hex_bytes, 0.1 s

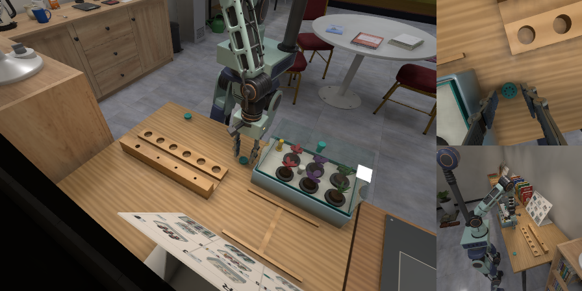R 112 598 520, 0 100 -1, -84 0 54, 50. Camera 644, 2 73 69, 100 -3 0

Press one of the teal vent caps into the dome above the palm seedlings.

7FE7FE833800800800A41
